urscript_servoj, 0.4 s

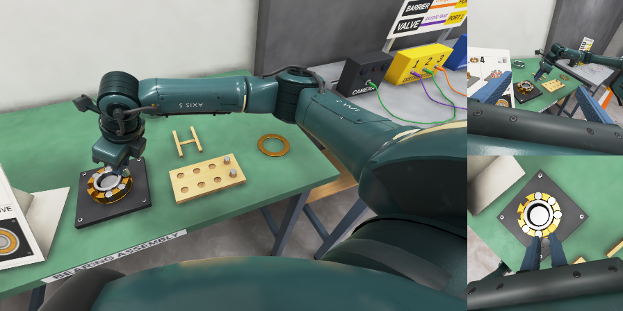R joints 75 21 -79 94 -113 76 25, 509 11 107, 26 28 -92, 73 -68 0, 16. L joints -24 36 62 131 130 -78 139, 288 317 309, 56 -83 -7, -83 -56 3, 110. Torso joints 430. Base. Head -31 48. Camera 97 -41 496, 57 -35 -74, -52 -85 0
servoj([1.3053, 0.3712, -1.3770, 1.6420, -1.9730, 1.3188, 0.4279]) # right
rq_move(217) # right
servoj([-0.4163, 0.6221, 1.0874, 2.2938, 2.2730, -1.3588, 2.4304]) # left
rq_move(0) # left
set_torso([0.430])
set_base([0.000, 0.000, 0.0000])
set_head([-0.5497, 0.8314])

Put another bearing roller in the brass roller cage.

servoj([1.3223, 0.0942, -1.3921, 1.2595, -1.9350, 1.2435, 0.1897]) # right
rq_move(235) # right
set_base([0.000, 0.000, 0.0001])
set_head([-0.5477, 0.8297])
